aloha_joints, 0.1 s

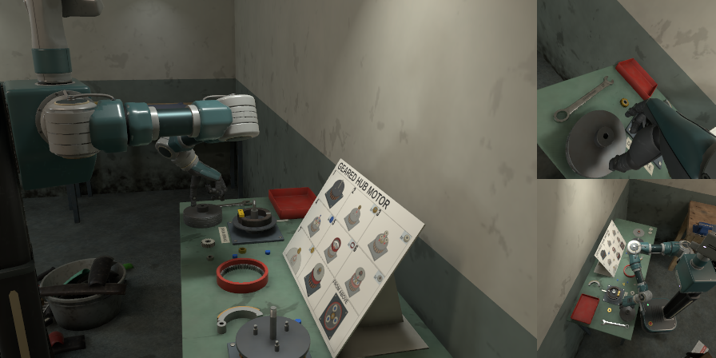R joints 90 6 -112 110 47 -85 117, 448 121 78, 0 0 -100, 100 -6 0, 62, tips 15 1 126, 20 95 127, 4 61 112, -10 41 66, -22 39 60. Torso joints 736. Base. Camera -41 -1104 585, 47 82 -32, 87 -50 1
[1.570, 0.098, -1.953, 1.917, 0.821, -1.478, 2.045, 0.65, 0.015, 0.001, 0.126, 0.020, 0.095, 0.127, 0.004, 0.061, 0.112, -0.010, 0.041, 0.066, -0.022, 0.039, 0.060, 0.736, 0.000, 0.000, 0.000]

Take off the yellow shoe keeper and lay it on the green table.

[1.570, 0.098, -1.953, 1.917, 0.821, -1.478, 2.045, 0.74, 0.015, -0.011, 0.123, 0.015, 0.105, 0.124, 0.006, 0.044, 0.076, -0.010, 0.041, 0.065, -0.021, 0.039, 0.060, 0.736, 0.000, 0.000, 0.000]
